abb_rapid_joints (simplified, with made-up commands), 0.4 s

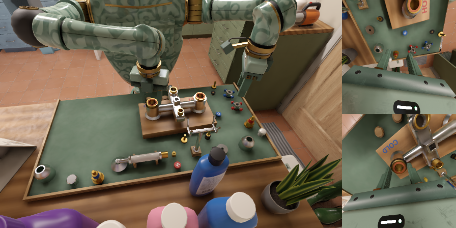R joints 115 12 -98 93 -107 102 -112, 462 2 1010, 0 0 -100, 34 94 0, 43. L joints 118 49 -92 92 -122 127 -116, 518 286 1082, 0 0 -100, -91 42 0, 44. Torso joints 280. Base. Camera 892 -19 1440, -63 13 -76, 17 98 3
T_ROB_R: MoveAbsJ [115.0,11.6,-97.5,93.2,-107.2,102.5,-112.2], v10, fine, tool0;
T_ROB_R: g_MoveTo 43.0;
T_ROB_L: MoveAbsJ [118.2,49.5,-92.2,92.3,-122.2,126.6,-115.6], v10, fine, tool0;
T_ROB_L: g_MoveTo 43.6;
Set_torso [279.9];
Set_base [0.0,0.0,0.0];

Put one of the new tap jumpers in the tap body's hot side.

T_ROB_R: MoveAbsJ [117.4,14.5,-99.2,87.4,-105.7,104.2,-121.9], v150, fine, tool0;
T_ROB_L: MoveAbsJ [113.8,58.7,-88.1,106.7,-120.5,125.1,-111.6], v150, fine, tool0;
T_ROB_L: g_MoveTo 23.6;
Set_torso [277.7];
Set_base [0.1,0.0,0.0];
